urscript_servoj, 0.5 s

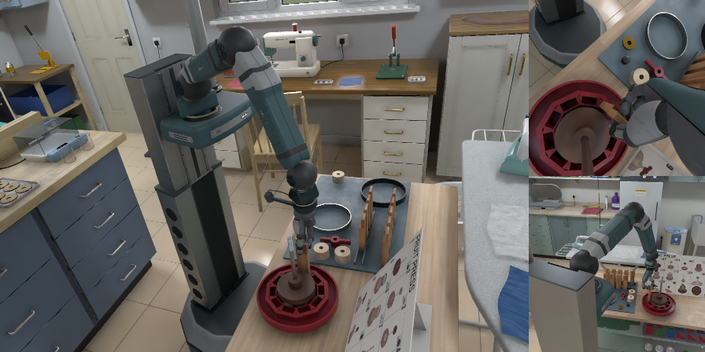R joints 17 57 93 30 -124, 545 -184 933, 17 -57 -80, -24 76 -60, 0, tips 18 53 118, 22 65 94, 4 68 100. Torso joints 821. Base. Camera 1039 -834 1699, -57 63 -53, 79 59 -14
servoj([0.2915, 0.9949, 1.6317, 0.5190, -2.1601])
rq_move(255)
set_thumb([0.018, 0.053, 0.118])
set_index([0.022, 0.065, 0.094])
set_middle([0.004, 0.068, 0.100])
set_torso([0.821])
set_base([0.000, 0.000, 0.0000])

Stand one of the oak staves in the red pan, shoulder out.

servoj([0.2901, 1.0264, 1.6315, 0.4870, -2.1592])
set_thumb([0.019, 0.065, 0.111])
set_index([0.022, 0.064, 0.094])
set_middle([0.005, 0.066, 0.101])
set_base([0.000, 0.000, -0.0004])
